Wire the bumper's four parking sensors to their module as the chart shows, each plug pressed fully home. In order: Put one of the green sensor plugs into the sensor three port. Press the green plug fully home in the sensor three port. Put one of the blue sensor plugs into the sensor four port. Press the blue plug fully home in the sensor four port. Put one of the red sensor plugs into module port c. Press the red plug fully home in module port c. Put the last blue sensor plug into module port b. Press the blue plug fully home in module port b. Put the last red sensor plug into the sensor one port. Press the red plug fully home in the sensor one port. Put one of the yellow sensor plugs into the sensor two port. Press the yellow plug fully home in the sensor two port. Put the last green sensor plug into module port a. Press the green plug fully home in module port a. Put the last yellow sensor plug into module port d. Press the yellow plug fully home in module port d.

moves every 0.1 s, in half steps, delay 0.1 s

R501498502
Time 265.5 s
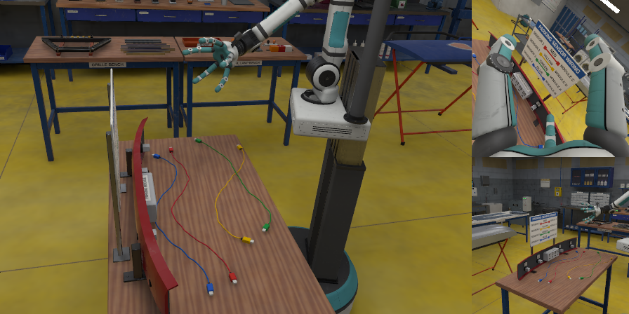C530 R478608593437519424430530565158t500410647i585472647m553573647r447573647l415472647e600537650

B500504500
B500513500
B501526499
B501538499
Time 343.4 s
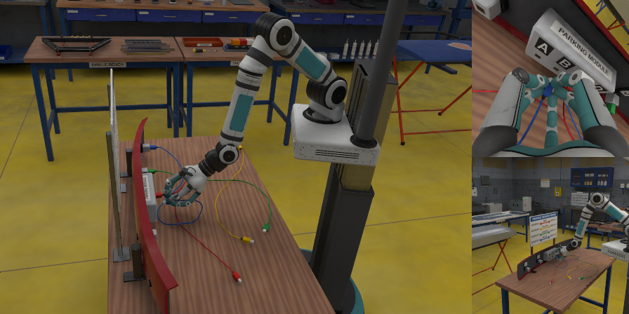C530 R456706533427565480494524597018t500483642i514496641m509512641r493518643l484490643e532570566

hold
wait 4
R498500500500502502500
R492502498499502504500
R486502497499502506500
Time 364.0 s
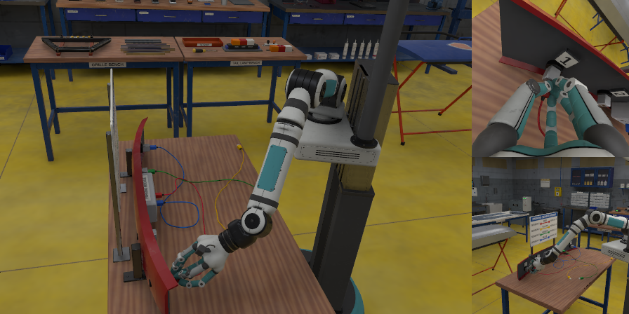C530 R473705448422560484497522597008t500495645i512500648m501508647r489520646l480492645e554598527

hold
R498500502496502509500i494501497
R496500501494504519500
R496500501495504515500
hold
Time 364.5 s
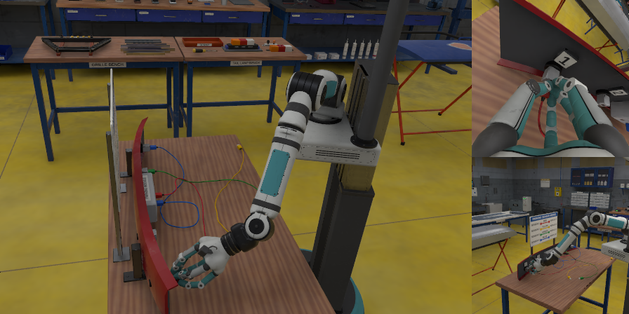C530 R473705448417554484497524597008t500495645i512500648m501508647r489520646l479492645e554600526

hold
R495498503500500502500t500501498
hold
R496498501
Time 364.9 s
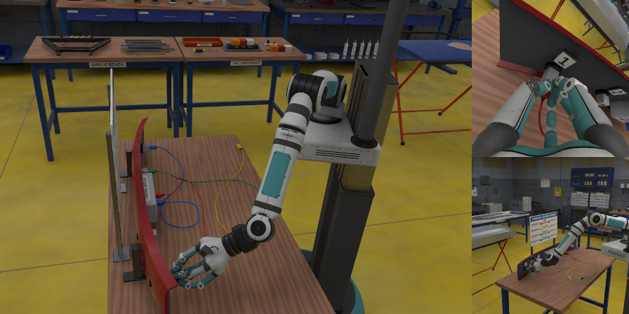C530 R473705448417553484497525597008t500495645i512500648m501508647r489520646l479492645e555601526

Rt500502499
hold
R493496503
R487492501496500501500
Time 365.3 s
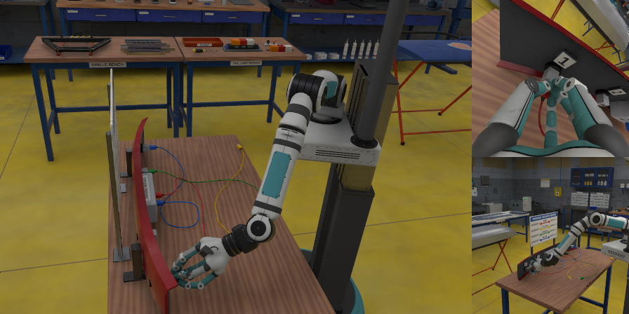C530 R473705448417553484497525597008t500495645i512500648m501508647r489520646l479492645e555601526

R485490501
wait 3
R500498502500500500500
hold
Rl503502499
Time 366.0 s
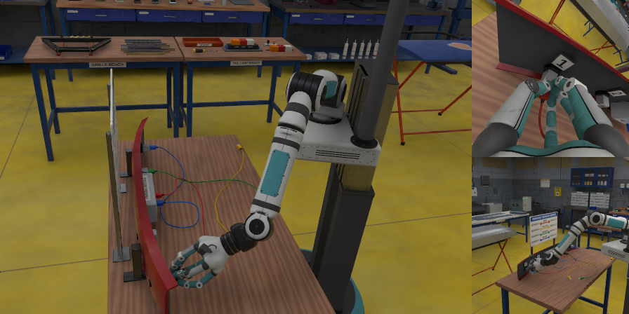C530 R472704448417553483497526596008t500495645i512500648m501508647r489520646l479492645e554600526

hold
hold
R502498502500500500500
hold
Rm500494497
hold
R502498502
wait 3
R496496501499500504500
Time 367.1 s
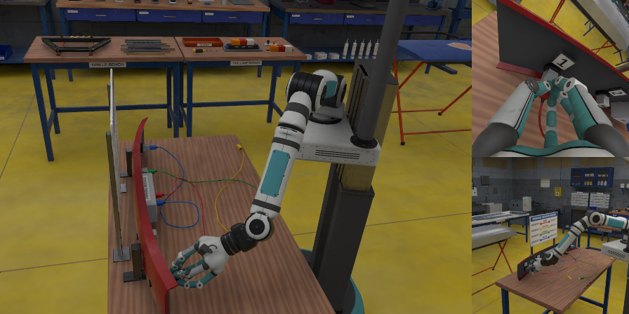C530 R472705448417553483497526596008t500495645i512500648m501508646r489520646l480492645e554600526

R492494500498498510500t500497500i499500498m503499499r499497499l501502500
R494494501497498512500t500485502i510496500m509508501r496501500l496500501
R496496501497498512500t500479501i519493500m515516501r494503501l493499501
R498498502495498511500t500478501i519494501m515516501r495503501l493499501
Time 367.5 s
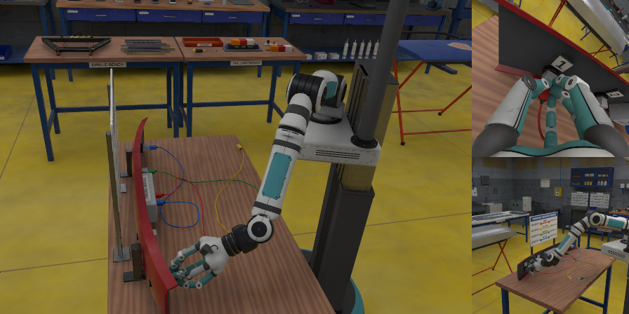C530 R471704447414547481494527596024t500482646i519497647m508513647r486522646l476492646e555602525

R502498502495498511500i512495500r496503500
R505494503497498512500t500494500
R507494504497496512500i501498499r499501500
R509494506497496516500i499499500
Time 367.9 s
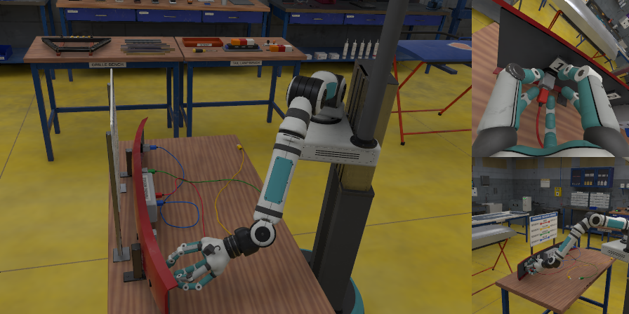C530 R471703447411541479490528595045t500469646i531492647m518524647r482525647l472491647e555603525

R511494507496496518500i499499500
R515498505497498512500
R521504507499500506500i498500500m498498500r501498500l503501500
R525508508t500504501i494501500m497496500r503496500l505501500
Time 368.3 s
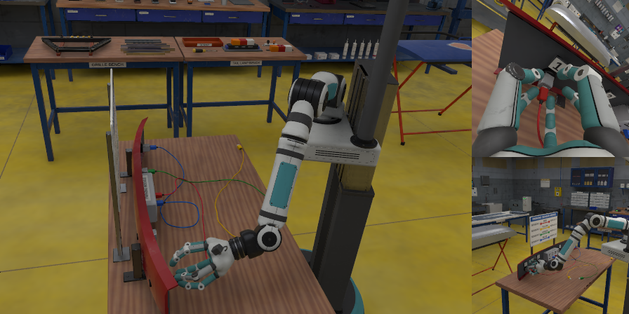C530 R474703448408532476486529595045t500469646i530491647m518524647r482525647l471491647e556604524

R525508508t500505501m497496500r503495500l506502500
R517506506i494501500m497495500r503495500l506502500
R507504504t500506500i494502500m497495500r503495500l506502500
R502504502t500506500i494502500m496495500r504495500
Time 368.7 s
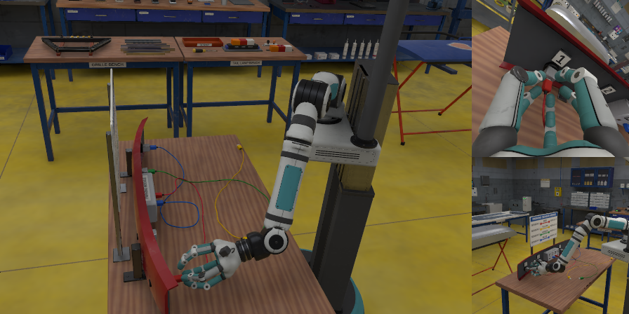C530 R478705449408531476486529595034t500474647i524492647m515520647r485520647l478493647e558605523

R502502502t500506499l503501499
R502502502t500504498i494502497m496495497r504495497l506502497
R502502502t500502499i499500499m499499499r501499499l501500499
R498502502t500501501r500499500
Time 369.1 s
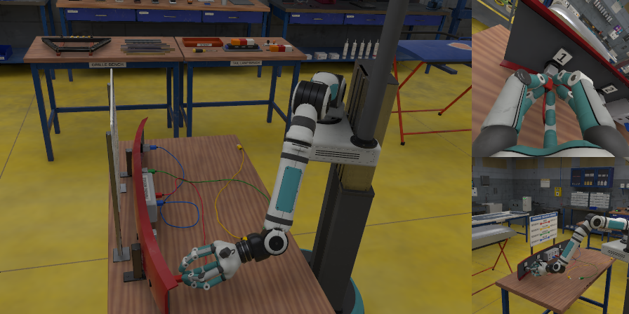C530 R478706449408531476486529595021t500481646i517494646m510514646r489515646l483495646e558605523

R494500501t500500501l498499501
R490496500m501501501r499500501
R484494496
R479494495
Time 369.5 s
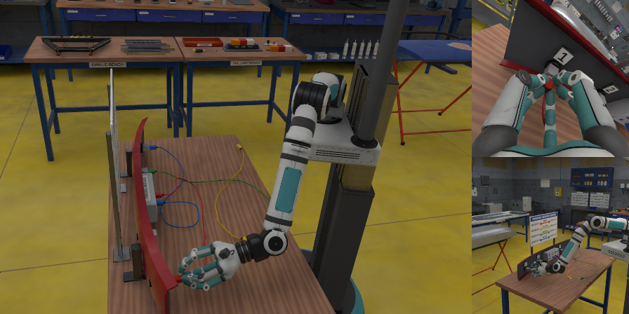C530 R478706449408531476486529595022t500481647i518494646m511515646r489515646l482495646e558606523

R475494494l499499502
R471494493r500500501
R472496496
R466494494
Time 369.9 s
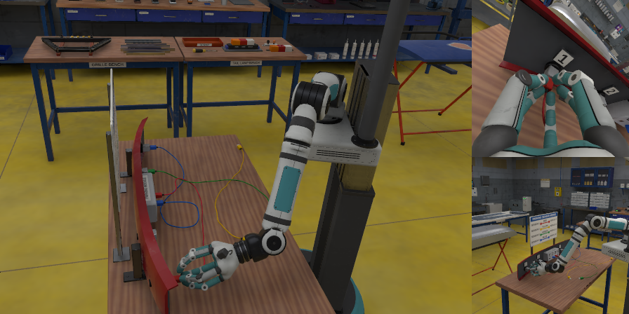C530 R477706449408532477486529595022t500481647i518494646m511516647r489516646l482495646e557606523

R464494494
R462494494r499499502l498498502
hold
Rl498497502
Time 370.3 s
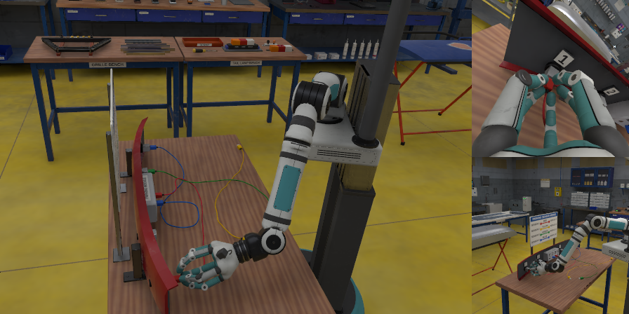C530 R477706448409533477486528595023t500481647i518494646m511516647r489517646l482495646e557606523

Rr498498502
R466496496r498498503
R474496498l498496503
R485496501
R493496503
